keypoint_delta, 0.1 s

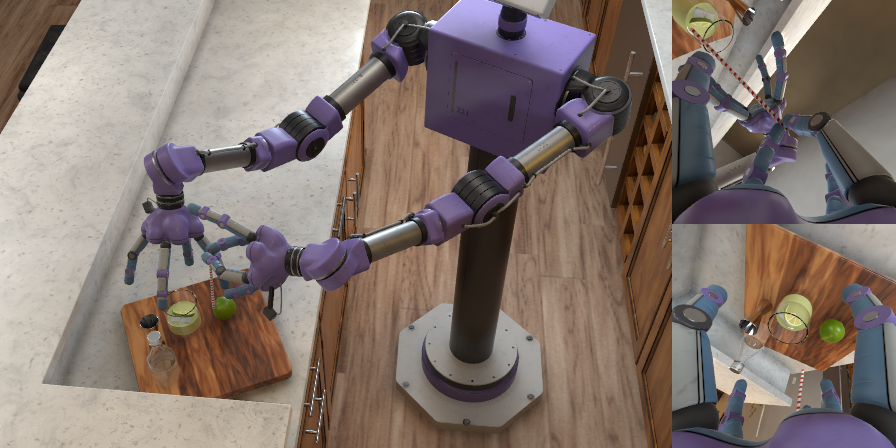R -412 1426 1198, -4 91 -41, 100 0 -8, 195, tips 0 -109 179, 110 0 179, 0 109 179, -110 0 179. L -303 1273 1138, -93 19 31, -32 -3 -95, 1, tips 0 11 179, 122 0 174, 0 -10 179, -122 0 174. Camera 1605, -3 72 69, 100 4 0

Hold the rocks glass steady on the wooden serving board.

R500500500504500499495500500t500506500i494500500m500495500r506500500 L500500500501500504499500495t500495497i500500500m500508495r500500500
